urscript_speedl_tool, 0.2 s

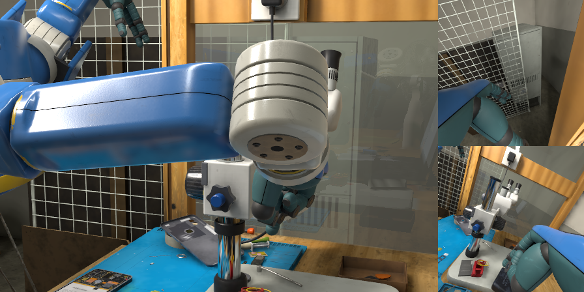R 60 185 571, -16 91 39, 56 -24 79, 0, tips 21 44 80, 18 48 125, 6 44 74. L -173 -26 1148, 40 90 -19, -21 -11 -97, 96, tips 15 12 123, 21 -106 124, 4 -106 125. Camera 1114, 0 17 99, 100 0 0

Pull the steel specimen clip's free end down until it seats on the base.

speedl(in_tool([-0.008, 0.042, 0.010, 0.02, 0.02, -0.05]), a=5) # right
rq_move(255) # right
set_thumb([0.000, 0.000, 0.000]) # right
set_index([0.000, 0.000, 0.000]) # right
set_middle([0.000, 0.000, 0.000]) # right
speedl(in_tool([-0.007, -0.017, -0.006, 0.03, 0.01, -0.05]), a=5) # left
rq_move(0) # left
set_thumb([0.000, 0.000, 0.000]) # left
set_index([0.000, 0.000, 0.000]) # left
set_middle([0.000, 0.000, 0.000]) # left
